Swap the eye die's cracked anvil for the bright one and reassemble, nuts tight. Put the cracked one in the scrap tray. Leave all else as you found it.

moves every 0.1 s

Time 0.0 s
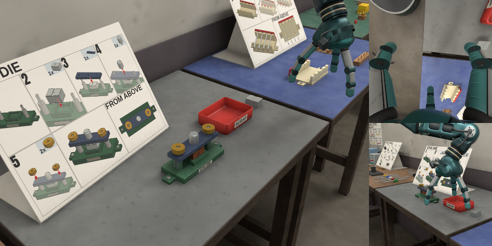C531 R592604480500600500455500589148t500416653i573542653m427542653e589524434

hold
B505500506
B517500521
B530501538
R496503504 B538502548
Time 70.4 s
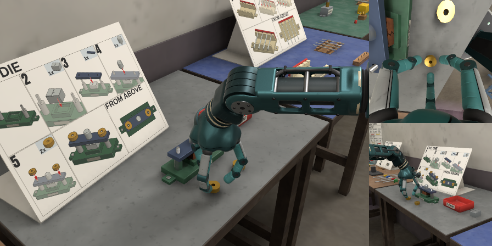C531 R515625407500600500556500417043t500470652i526515652m474515652e586551373

R495457512500509500500i501500501
R490462524500511500500
R485473536500511500500
R482484544500510499500
R482493544500509499500
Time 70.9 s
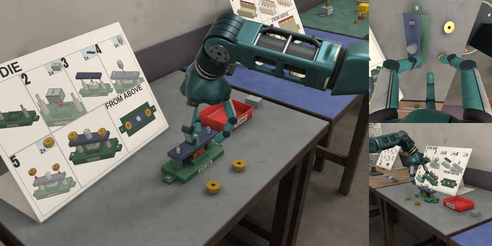C531 R509608422500600500539500408044t500470652i527515653m474515652e576550377

R487508532500506500500
R493520517501503500500
R499521506
R500514501
R501508499
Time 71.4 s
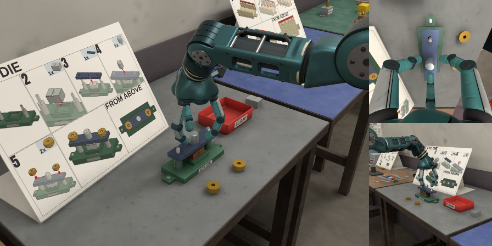C531 R506616432500600500534500406044t500470652i527515653m474515652e568549383

hold
hold
hold
hold
Rt500505500i495497500m504497500
Rt500511500i490494500m509495500
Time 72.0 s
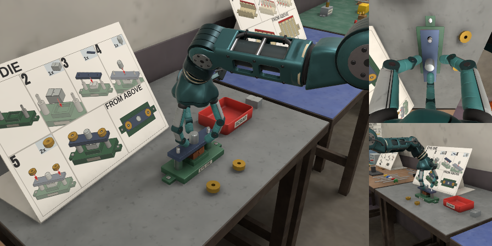C531 R506616431500600500534500406043t500471652i526515653m474515652e568549382

Rt500512500i489494500m510494500
Rt500512500i489493500m510494500
Rt500502499i497498498m502499499
R500500500t500505497i492496495m507496496
Rt500511493i486492490m513492491
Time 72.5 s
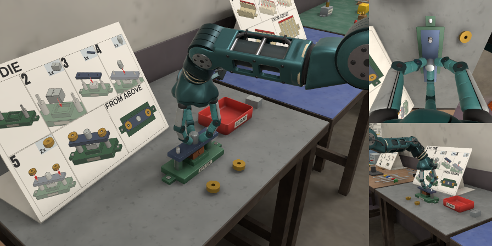C531 R506616432500600500534500406019t500481652i515509652m484509652e568549382

Rt500516492i482489489m518489489
R499495500m517490490
R499489500t500514493
R500481500
R501474500
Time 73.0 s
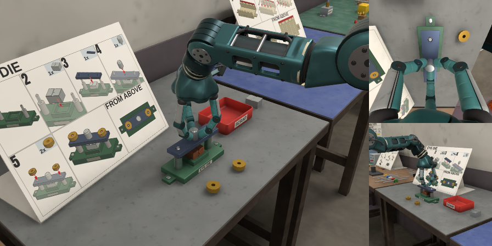C531 R505613431500600500534500406016t500483651i513508651m486508650e569549382

R509475494i484490490m516490490
R521485483
R531496474
R535501471
R531509475
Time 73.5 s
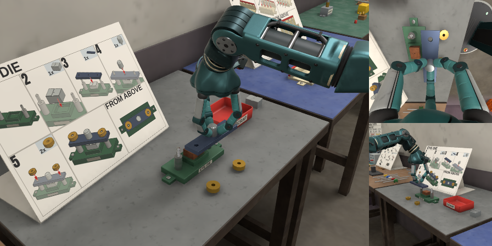C531 R517607422500600501534501406016t500483651i513508651m486508650e582551375

R522519483
R511524491
R504524496
R500517499
R500507500i485490491m516489490
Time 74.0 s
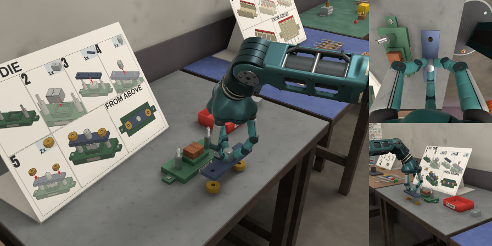C531 R523618417500600500534500406016t500483651i513508651m486508650e588551371

hold
hold
Ri485490491m516489490
Ri485490491m516489490
Ri485490491m516489490
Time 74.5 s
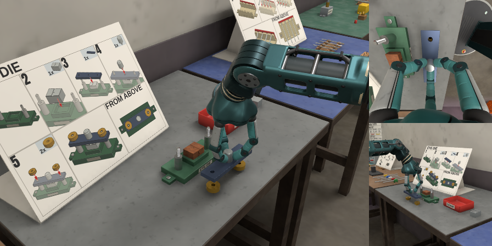C531 R524618417500600500534500406016t500483651i513508651m486508650e588551371

Ri485490491m516489490
Ri485490491m516489490
R500503500i485490491m516489490
R500512500500499500500i485490491m516489490
R501516499i485490491m516489490
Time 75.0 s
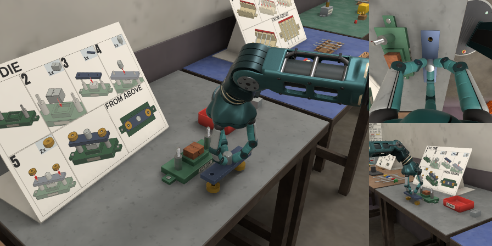C531 R523621417500600500535500406016t500483651i513508651m486508650e588551372

R501512499500499500500i485490491m516489490
R500506499i485490491m516489490
R500502500i485490491m516488490
Ri485490491m516488489
Ri486490491m516488489
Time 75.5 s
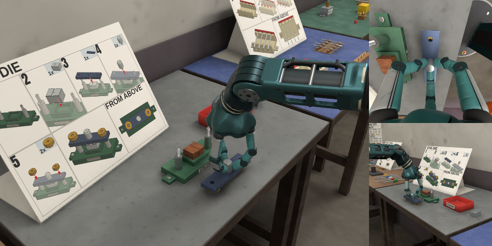C531 R524625417500600500535500406016t500483651i513508651m486508650e587551372

Ri486490491m516488489
R500500500t500507497i493495496m508494495
Rt500499500i499500500m501500500
Ri501500500m499500500
Rt500498500i501501500m499501500
R500500500t500498500i502501500m498501500
Rt500498500i502501500m498501500
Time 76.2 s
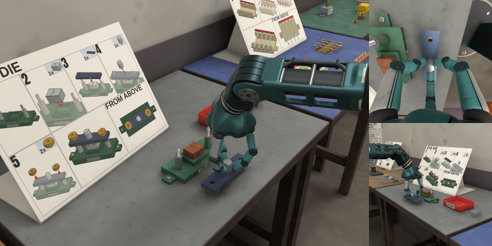C531 R524625417500600500535500406021t500480652i515509651m484509651e587551372

R500498500t500491500i510506500m492505500
R501496500t500486501i514508501m487508501
R501495500500503500500t500486501i514508501m487507501
R500493500500507500500m491505501
R499490500500511500500
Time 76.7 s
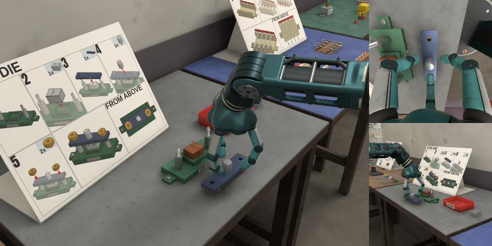C531 R524623417500600500531500405053t500465653i530517652m470517652e587551372

R500488500500515500500
R500486500500517500500
R499486500500518500500
R498487501500518500500
R498488502500517499500
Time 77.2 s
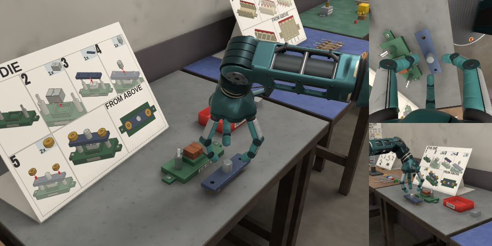C531 R523616417499600501499501400056t500464653i531518652m469518652e584551373

R497490503499517499500
R495491504499518500500
R494493505500518500500
R492495506500518499500
R491497508500518499500
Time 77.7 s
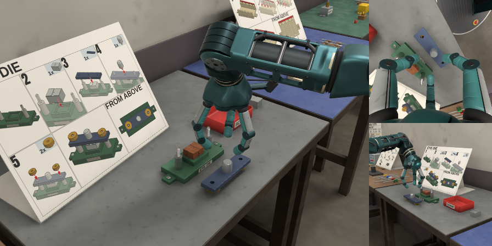C531 R520611419500600500466500406056t500464653i531518652m469518652e576550377

R490499509500518500500
R489499509500517500500
R489499509500517500500
R489499510500518500500
R489499509500518500500
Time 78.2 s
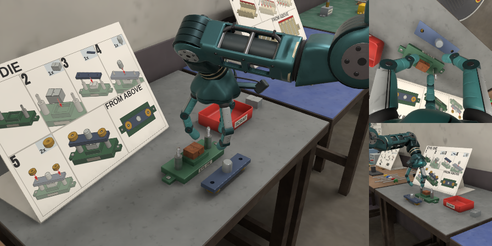C531 R515611424500600500437500423056t500464653i531518652m469518652e564548383

R489499509500518500500
R489499510500517500500
R488500510499517500500
R488501509499518500500
R489506509500518500500
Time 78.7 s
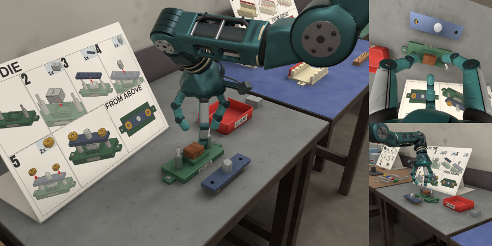C531 R508611429500600500415500448056t500464653i531518652m469518652e551542390

R489513509500517500500
R491520507500513500500
R495527504500507500500
R499526501
R501518499
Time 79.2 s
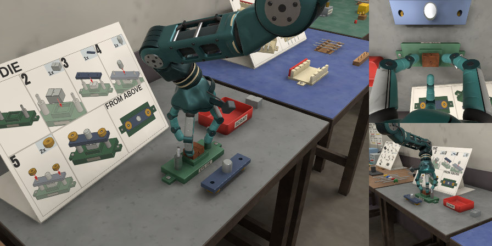C531 R505622432500600500406500466056t500464653i531518652m469518652e540534398

R501510499500500500500
hold
hold
R500500500
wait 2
R500500500t500503500i498499500m502499500
